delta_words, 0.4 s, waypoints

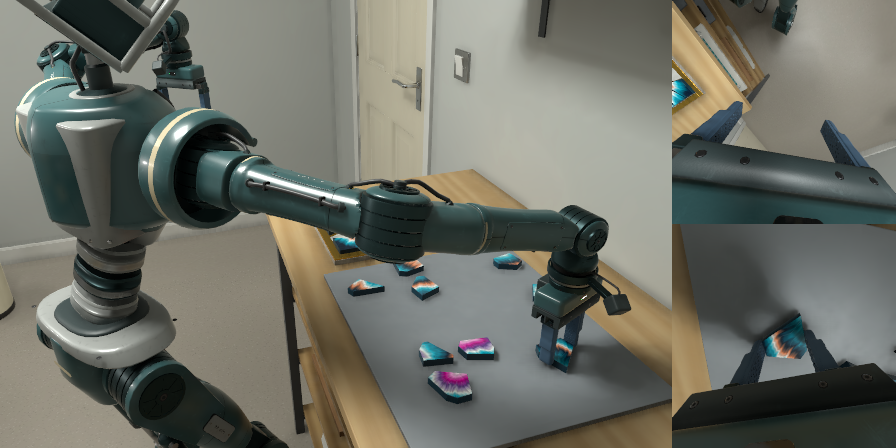R 332 592 716, 0 100 0, -79 0 -61, 56. L -375 361 1330, 0 100 0, -89 0 46, 110. Base. Camera 619, -2 45 89, 100 4 0

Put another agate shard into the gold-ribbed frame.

R left 1 up 13 away 2 tipaway 0 close 4 L right 0 tipaway 0 B500500500
